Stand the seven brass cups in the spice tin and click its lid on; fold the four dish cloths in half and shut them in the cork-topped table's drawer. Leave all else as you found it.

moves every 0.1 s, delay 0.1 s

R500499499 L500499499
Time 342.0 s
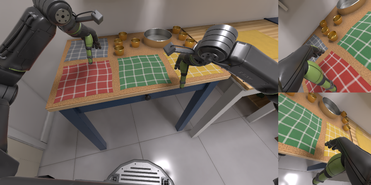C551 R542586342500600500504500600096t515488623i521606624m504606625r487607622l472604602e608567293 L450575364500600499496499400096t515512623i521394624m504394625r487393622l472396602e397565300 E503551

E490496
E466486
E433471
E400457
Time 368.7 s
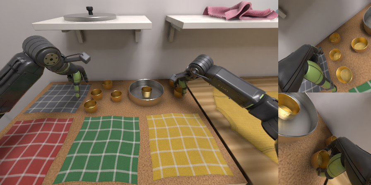C538 R555599379520598506468500595034t515513624i515580625m506544571r490541563l479540556e604570300 L436579356500600499507499400072t515512623i516395624m506457574r490460567l479461560e391570286 E497538

Ri502485498m500500497r500500497l500500498
Rm500500497l500500498
R500498499t502515498m500500497r500500497l500501498
R500493499
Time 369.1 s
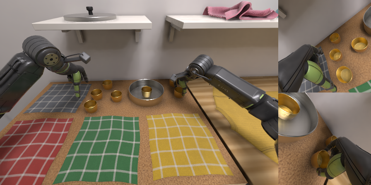C538 R555599379520598506468500595034t514513624i515580625m506544567r491541560l479540554e604570300 L436579356500600499507499400072t515512623i516395624m506457574r490459567l479461560e391570286 E497538

R500487499m500500497r499501497l500501498
R500479499
R499474499500499500500
R495472499m500501498r500501499l500501499
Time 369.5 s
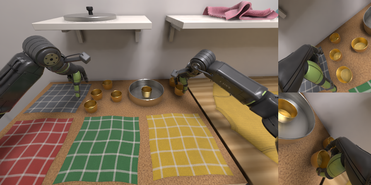C538 R555591379519598507467500595034t515513624i515580625m506544564r490541557l478541552e604567301 L436579356500600499507499400072t515512623i516395624m506457574r490460567l479461560e391569286 E497538

R489474499500498499500
R476481498500496499500
R465489499500495500500
R459495503500494500500
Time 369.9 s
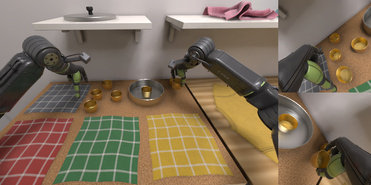C538 R546583379520598507463500593034t515513624i515580625m506545563r490542556l478542551e598563305 L436579356500600499507499400072t515512623i516395624m506457574r490459567l479461560e391570286 E497538

R457497508500494500500
R460499513500494500500
R465500516501494500500
R471501515501495500500
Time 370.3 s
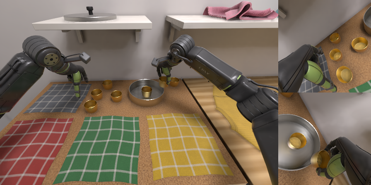C538 R529583384519598509455501589034t515513624i515580625m506545563r490542556l478542551e585561312 L436579356500600499507499400072t515512623i516395624m506457574r490459567l479461560e391569286 E497538

R478504512501497500500
R487510507
R495516503500499501500
R500516500
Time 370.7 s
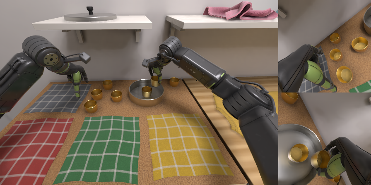C538 R522586388519598510452500588034t515513624i515580625m506545563r490542556l478542551e579561314 L436579356500600499507499400072t515512623i516395624m506457574r490459567l479461560e391569286 E497538

R501511499
R501505499501500500500
hold
hold
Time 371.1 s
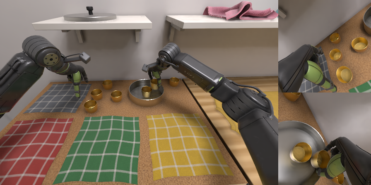C538 R522591388518598510452500587034t515513624i515580625m506545563r490542556l478542551e580564313 L436579356500600499507499400072t515512623i516395624m506457574r490459567l479461560e391569286 E497538

hold
R500501498e499504500
R500504498e498508500
R499507498e499505500
R500507499500501500500e499504500
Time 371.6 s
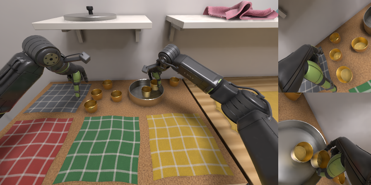C538 R522592388518598510452500587034t515513624i515580625m506545563r490542556l478542551e579566313 L436579356500600499507499400072t515512623i516395624m506457574r490459567l479461560e391569286 E497538

R501508499
R500508499
R500506499
R501505499
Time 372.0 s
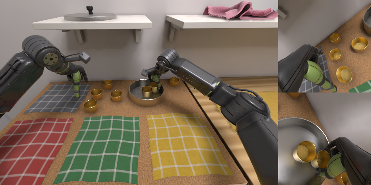C538 R521596388518598510452500588034t515513624i515580625m506545563r490542556l478542551e580568313 L436579356500600499507499400072t515512623i516395624m506457574r490459567l479461560e391569286 E497538

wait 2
R500499499
hold
Rt501512499i500489499r500501500
Rt500504500i500496500
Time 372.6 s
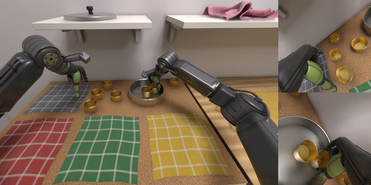C538 R522597388518598510452500588034t515513624i515580625m506545563r490542556l478542551e580568313 L436579356500600499507499400072t515512623i516395624m506457574r490459567l479461560e391569286 E497538

Rt500499500i500501500r500499500
Rt500497500i501503500r500499500
Rt500495500i500505500
Rt500495500i500505500m500499505r500500503l501498502
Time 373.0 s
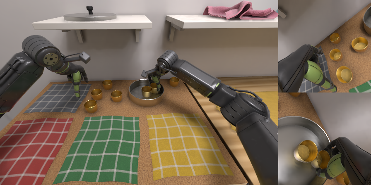C538 R522597388519598510452500588038t515511624i516583625m506545563r490542556l478542551e580568313 L436579356500600499507499400072t515512623i516395624m506457574r490459567l479461560e391569286 E497538

Ri500503500m500499506r500499504l500499503
Rt500499500i500501500m500500506r500499508l501498506
Rm500500506r500499506l500499503
Rm500500506l501498503
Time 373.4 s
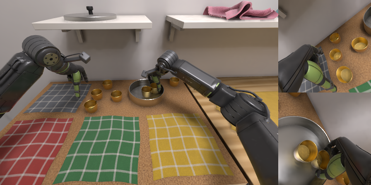C538 R521597388518598510452500588043t515507624i515587625m506544570r490540563l479540556e580568313 L436579356500600499507499400072t515512623i516395624m506457574r490459567l479461560e391569286 E497538

Rr500500502l500499503
hold
Rr500500501
Rt500496500i500504500 Lt500495501i500505501
R501495499 L503499500500502501500t500488501i500511501
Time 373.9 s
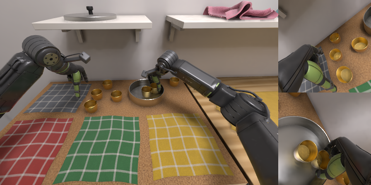C538 R521597388519598510452500588043t515507624i515587625m506544574r490540566l478539559e580568313 L436579356500600499507499400071t515512623i516395624m506457574r490459567l479461560e391569286 E497538

R501491499 L505500501501504502500t500487501i500508501
R501487499 L509500502501507503500t500494500i500506500
R500486499 L512501503501510504500
R501485500 L515501504502512506500t500492501i500511501m500500499r500500498l500500499
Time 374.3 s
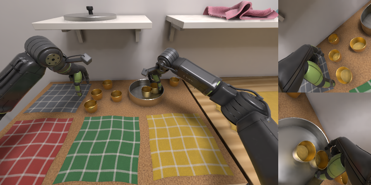C538 R522594388519598510452500588049t515504624i515590625m506544574r490540566l478539559e580566313 L438580357497600500499500400054t515500624i516405625m506457574r490459567l479461560e392569288 E497538

R503486501500501500500 L516501505502513507500t500498500i500502500m500499500r500500499
R505487502500503500500 L517501505502515506500t500491501i500508501m500500499r500500499l500500499
R508490503500504501500 L517502505502515506500t500502500i500497500m500500501r500500501
R511495505500506500500 L517503504502515506500
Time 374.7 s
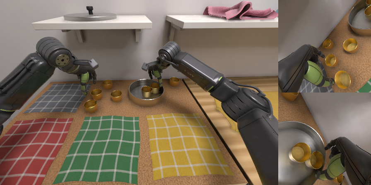C538 R523589388519598509455500589049t515504624i515590625m506544574r490540566l478539559e579563314 L444581360488599504478501402045t515494625i516413626m506456573r490460565l479461559e396569291 E497538

R514498507500508500500 L517502505503514507500t500504499l500500501
R516498508500510500500 L517502505503514507500
R520498510500511500500 L518503505502514506500
R522499511501512500500 L517504504502513505500
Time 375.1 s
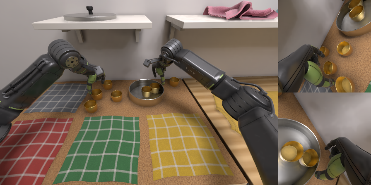C538 R529588392519598506466500594049t515504624i515590625m506544574r490540566l478539559e579562314 L451582363480597511458501409050t515498624i516409626m506457574r490460566l479461560e399569294 E497538

R522499512501513500500 L515504503503512505500
R522499512500513500500 L515504504503511504500
R522499511500513500500 L515505504503511504500
R522499511500512500500 L516507504503511504500
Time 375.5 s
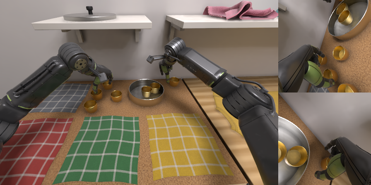C538 R538588398520598503485500599049t515504624i515590625m506544574r490540566l478539559e578560314 L458584365476595518443501418050t515498624i516409626m506457574r490460566l479461560e402570296 E497538

R521499511500511499500 L516508504503511504500
R521501511500509499500 L517508504503511503500
R522504511501506500500 L517507504504511503500
R519504509501504500500 L515506503503509503500
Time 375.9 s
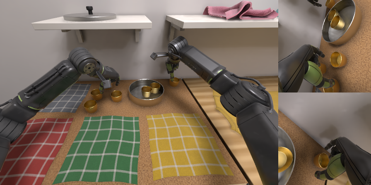C538 R548589403521598499500501600049t515504624i515590625m506544574r490540566l478539559e576558315 L465588368474593526430500429050t515498624i516409626m506457574r490460566l479461560e405572297 E497538

R516504507 L513505502503508503500
R510502505 L509504502502506502500
R507501503 L505503501501504501500
L503501500
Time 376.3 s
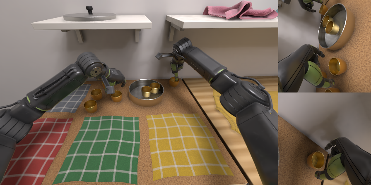C538 R553591406521598499502500600049t515504624i515590625m506544574r490540566l478539559e576558315 L469590370473591532423500437050t515498624i516409626m506457574r490460566l479461560e407573298 E497538

R501499499
hold
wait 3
L499498498
hold
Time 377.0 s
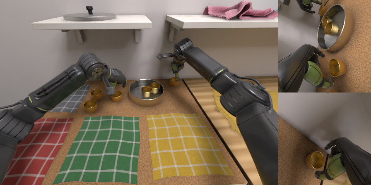C538 R554591406521598500502500600049t515504624i515590625m506544574r490540566l478539559e576559314 L470591370474591533422500437050t515498624i516409626m506457574r490460566l479461560e407573298 E497538

hold
L500498499
R500499499
L500499499
L500503499
L500508498
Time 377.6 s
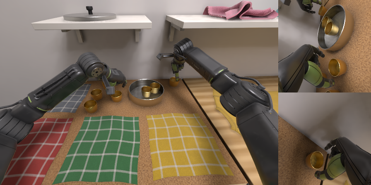C538 R554591406521598500502500600049t515504624i515590625m506544574r490540566l478539559e576559314 L470590369474591533422500437050t515498624i516409626m506457574r490460566l479461560e407573298 E497538

L499512497501500501500
L499514497
L499512497
L499509498
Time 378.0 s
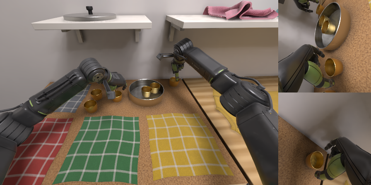C538 R554591406521598500502500600049t515504624i515590625m506544574r490540566l478539559e576559315 L470596369473590533422500437050t515498624i516409626m506457574r490460566l479461560e406577297 E497538

L500504499
L500501499
hold
hold
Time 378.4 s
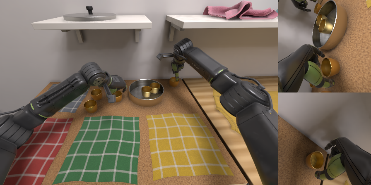C538 R554591406521598500502500600049t515504624i515590625m506544574r490540566l478539559e576559315 L470598369473590533422500437050t515498624i516409626m506457574r490460566l479461560e406577296 E497538

Lt500494500i500503499
hold
Lt500494500i500504500
Lt500495500i500507500
Lt500495500
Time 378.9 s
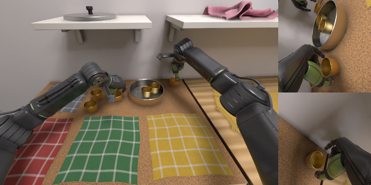C538 R554591406521598500502500600049t515504624i515590625m506544574r490540566l478539559e576559315 L470598369473590533422500437041t515491624i516414625m506457574r490460566l479461560e406577296 E497538

Lt500495500i500505500
Li500505500
Lt500499500i500503500
Lt500494500i500508500m500500498r500500498l500500498
Lt500488499i500512499m500500497r500500497l501500497
Lt501485499i501514499
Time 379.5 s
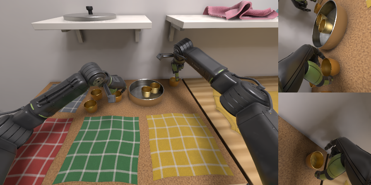C538 R554591406521598500502500600049t515504624i515590625m506544574r490540566l478539559e576559314 L470598369473590533422500437035t515488624i515420625m506457573r490460565l479461558e406577296 E497538

Lt501484498i501515498m500500497r500500497l501499497
Lm501500497r500500497
Lm501500497r500500497l500500498
Lm500500497r500500497l500500498
L500497499
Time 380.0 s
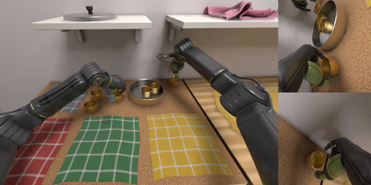C538 R554591406521598500502500600049t515504624i515590625m506544574r490540566l478539559e576559314 L470598369473590533422500437034t515487624i515420625m507457569r490460561l479460555e406577296 E497538

R500499499500500502500 L500493499m500500497r500500497l500499498
R500500499500499503500 L500486499e500492502
R501500498500498505500 L500479499m500500497r500499498l500499498e501486504
R500500498500498506500 L501473499
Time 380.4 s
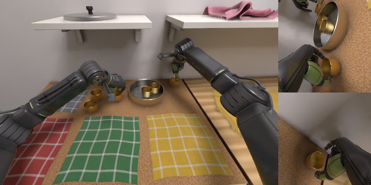C538 R554591406518598500502500600049t515504624i515590625m506544574r490540566l478539559e576559314 L470596368473590533422500437034t515487624i515420625m506456566r490460558l479459553e406576297 E497538

R501500499500498506500 L505472501500501500500
R500500499500498505500 L510474505500503500500t500485498m500499499r499499499l500499499
R501501499500498505500 L520481511500504500500
R500501499500498506500 L529489516500505500500
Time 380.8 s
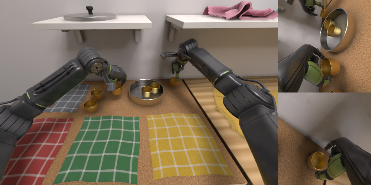C538 R554592406509600500498500600049t515504624i515590625m506544574r490540566l478539559e579560314 L473584371474590534420500440034t515487624i515420625m506456564r490459557l478458551e411568301 E497538

R501501499500498506500 L536495519500507500500m500499499r500499499
R501501499500498506500 L539496521501508500500
R500501498500498505500 L539497522501507500500
R500502498500497505500 L538498523501507500500
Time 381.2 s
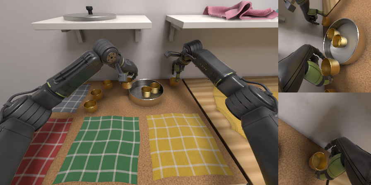C538 R554593406501600500495501600049t515504624i515590625m506544574r490540566l478539559e581562313 L488582380478591536415500448035t515487624i515420625m506455563r490458556l478458551e427565307 E497538

R499505499500498504500 L536500523501507500500
R500509499500499503500 L533500522501507500500
R499510498500499502500 L528502519501506500500
R499509498e501504500 L522504514501505499500e530489500
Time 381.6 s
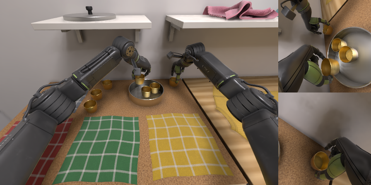C538 R554596406495600499492500600049t515504624i515590625m506544574r490540566l478539559e582564312 L503583390481590538410499457035t515487624i515420625m506455562r490458556l478458551e445560310 E497538

R498504499e497506500 L513510508e514493501
Re496505500 L503515503501501500500e502499501
L499516500e498503500
L499511499e499504500
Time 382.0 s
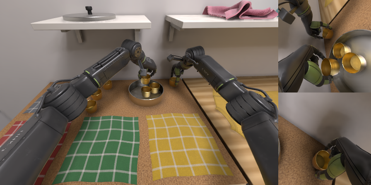C538 R553598406495600499492500600049t515504624i515590625m506544574r490540566l478539559e582566312 L508588393482590539408499460035t515487624i515420625m506455562r490458556l478458551e448559310 E497538

L500505499500500499500e501503500
hold
hold
hold
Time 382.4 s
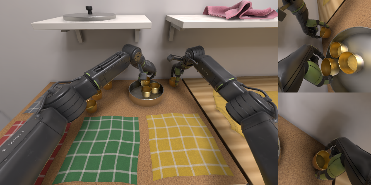C538 R553598406495600499492500600049t515504624i515590625m506544574r490540566l478539559e582566312 L508591394483590539408500460035t515487624i515420625m506455562r490458556l478458551e447560310 E497538

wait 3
L498498498
R499498498
hold
hold
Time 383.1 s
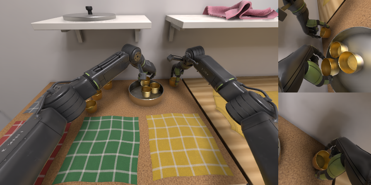C538 R553598406495600499492500600049t515504624i515590625m506544574r490540566l478539559e582566312 L508590393483590539408500460035t515487624i515420625m506455562r490458556l478458551e447560310 E497538

hold
L499502498
L499505497
L498507497
L498507498
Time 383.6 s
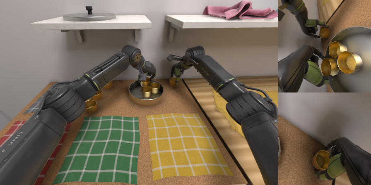C538 R553598406495600499492500600049t515504624i515590625m506544574r490540566l478539559e582566312 L508592393483590539408500460035t515487624i515420625m506455562r490458556l478458551e446561310 E497538

L499508498
L499508498
L499506499
L499505499
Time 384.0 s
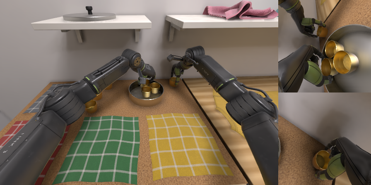C538 R553598406495600499492500600049t515504624i515590625m506544574r490540566l478539559e582566312 L508596393483590539408500460035t515487624i515420625m506455562r490458556l478458551e445563310 E497538

hold
Lt499485498i502516498r500499500
hold
hold
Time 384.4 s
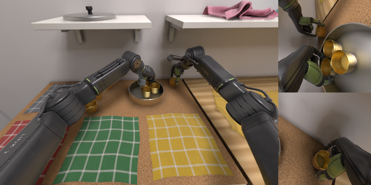C538 R553598406495600499492500600049t515504624i515590625m506544574r490540566l478539559e582566312 L508597393483590539408500460035t515487624i515420625m506455562r490457556l478458551e445564310 E497538

L499499499t500493499i500508499
Lt501500500i499500500r500501500
Lt501502500i499498500
Lt501503500i500496500
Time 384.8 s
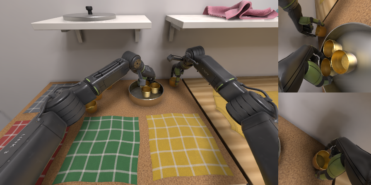C538 R553598406495600499492500600049t515504624i515590625m506544574r490540566l478539559e582566312 L508597393483590539408500460037t514488624i515419625m506455562r490457556l478458551e445564310 E497538

hold
hold
Lm500501505r500501502l500500502
Lm500501506r500502506l501502505
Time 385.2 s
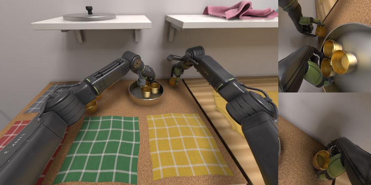C538 R553598406495600499492500600049t515504624i515590625m506544574r490540566l478539559e582566312 L508597393483590539408500460040t514491624i515416625m506455563r490458556l478458551e445564310 E497538

Lm500500506r500500505l500502503
Lm500500506r500501503l501502505
Lm500500505r500500502l500500503
Lm500501504r500500502
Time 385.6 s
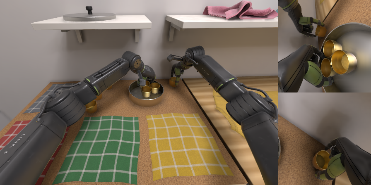C538 R553598406495600499492500600049t515504624i515590625m506544574r490540566l478539559e582566312 L508597393483590539408500460040t515491624i515416625m506456572r490460562l479460557e445564310 E497538

Lr500500502l500500502
L499496499t501503500i500497500m500500501r500500502
L499490498m500500501r500500502
L499484498i500497500r500500502
L497480499500499500500t500501500l501501501
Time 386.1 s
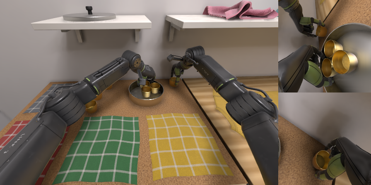C538 R553598406495600499492500600049t515504624i515590625m506544574r490540566l478539559e582566312 L508596393483590539408500460043t515493624i515414625m506456574r490459564l478460559e446563310 E497538

L494481500499497499500
L491487499499495498500
L486492500498492498500
L482495501498490498500
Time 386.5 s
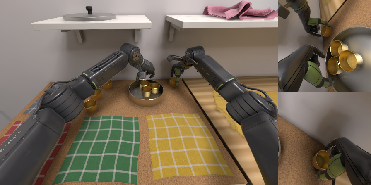C538 R553598406495600499492500600049t515504624i515590625m506544574r490540566l478539559e582566312 L505589393482591537411501455045t515494624i515412625m506456574r490460566l479461560e444559310 E497538

L478498502498488497500
L475499501497486497500
L473499502497485496500e485497500
L473498502497485496500
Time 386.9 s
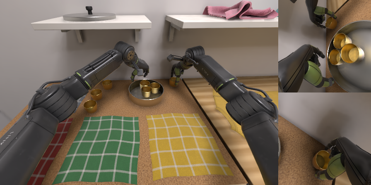C538 R553598406495600499492500600049t515504624i515590625m506544574r490540566l478539559e582566312 L497588394480593531419502441045t515494624i515412625m506456574r490460566l479461560e440560310 E497538

L472498502497484496500
L473499502497484497500
L473499502497485497500
L473499502497485496500
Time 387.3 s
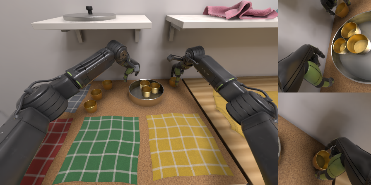C538 R553598406495600499492500600049t515504624i515590625m506544574r490540566l478539559e582566312 L484588395479596521437503422045t515494624i515412625m506456574r490460566l479461560e432559309 E497538

L472498502497484496500
L472499501496484497500
L473499502497486497500
L472499502497487497500
